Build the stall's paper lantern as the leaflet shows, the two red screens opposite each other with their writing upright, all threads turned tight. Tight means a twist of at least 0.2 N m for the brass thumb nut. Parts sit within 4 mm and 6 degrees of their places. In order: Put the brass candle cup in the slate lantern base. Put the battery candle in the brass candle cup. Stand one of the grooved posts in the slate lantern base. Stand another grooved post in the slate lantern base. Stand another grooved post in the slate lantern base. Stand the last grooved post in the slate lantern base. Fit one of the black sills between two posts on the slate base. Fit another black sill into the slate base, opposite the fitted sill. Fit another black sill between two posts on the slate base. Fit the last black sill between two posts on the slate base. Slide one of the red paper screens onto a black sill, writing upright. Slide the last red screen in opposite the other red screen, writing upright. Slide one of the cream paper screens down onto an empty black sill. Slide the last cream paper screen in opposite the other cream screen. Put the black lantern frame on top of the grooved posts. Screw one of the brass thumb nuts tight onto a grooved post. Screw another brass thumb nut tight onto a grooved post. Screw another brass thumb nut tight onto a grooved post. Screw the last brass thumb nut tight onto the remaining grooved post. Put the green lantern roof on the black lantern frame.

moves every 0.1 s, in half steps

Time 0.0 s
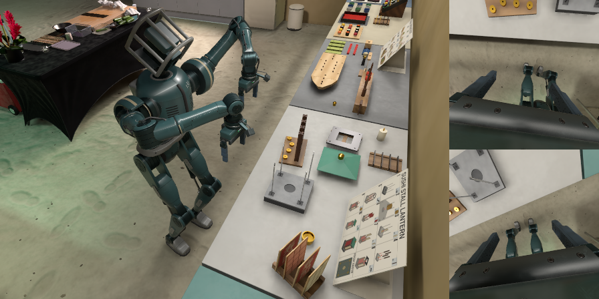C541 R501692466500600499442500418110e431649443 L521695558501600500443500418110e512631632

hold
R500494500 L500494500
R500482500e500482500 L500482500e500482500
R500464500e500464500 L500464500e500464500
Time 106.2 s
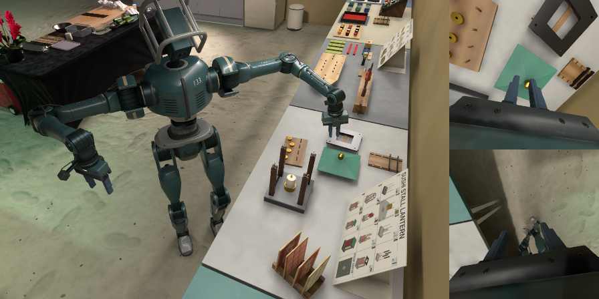C541 R385690421500600500408500540066e330649470 L626732536517599499598483493021e568661591

L562580572499490492500
L560580570499490492500
L555576565499490494500
L543560553499492494500
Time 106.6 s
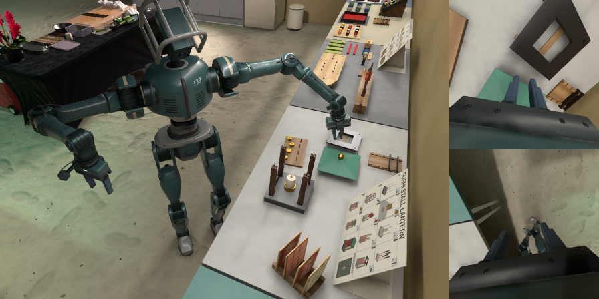C541 R385690421500600500408500540066e330649470 L638749552522598500598478500021e570661587

L532542536499494496500
L517524519
L507508505
L500500500500500498500
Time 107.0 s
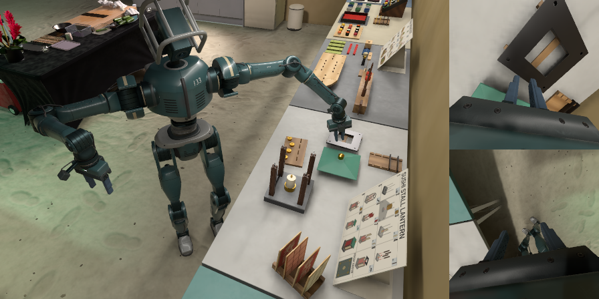C541 R385690421500600500408500540066e330649470 L643755557524597500597476502021e572662583

hold
hold
hold
B499502498
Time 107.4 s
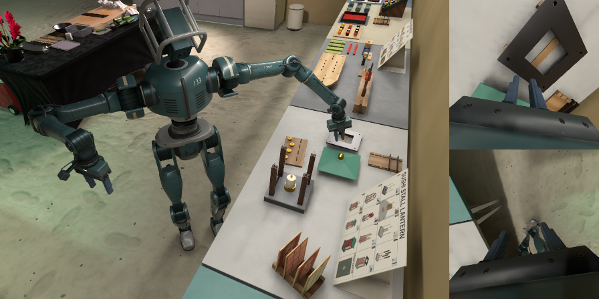C541 R385690421500600500408500540066e330649470 L642755557524597500597476502021e571662584

B497506495
B494510491
B491514488
B489519485
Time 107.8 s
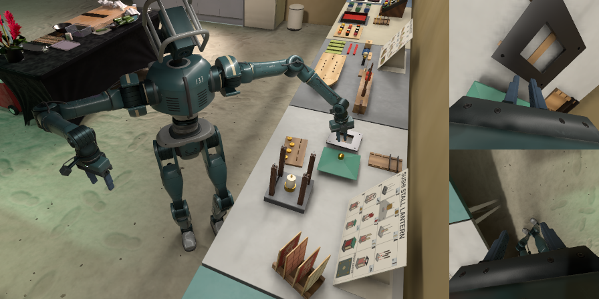C541 R385690425500600500409500542066e331649476 L645755555524597500597476500021e575662584

B487522482
L502502500 B485526479
B483529476
B482532473
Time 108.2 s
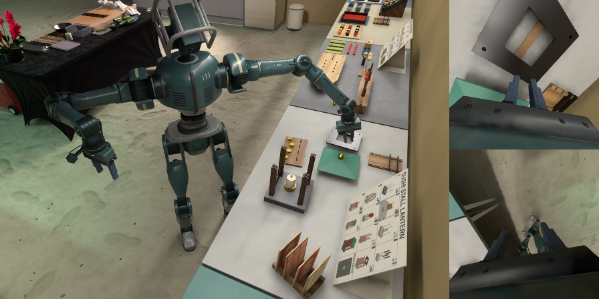C541 R385690441500600500413500549066e335649492 L654755552524597498597476493021e585662585

B481533471
B480536470
B479538469
B478539468
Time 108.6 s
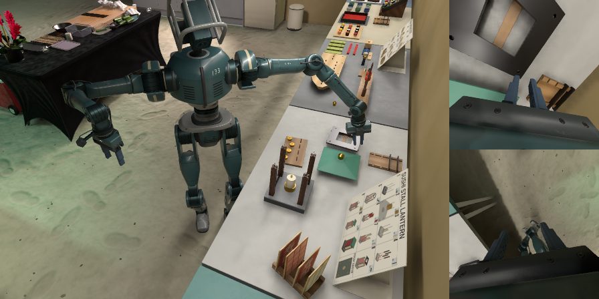C541 R387690460500600500417500556066e341649515 L665755546524597496596476484021e598662585

B478540466
B478539467
B478539467
B478539467
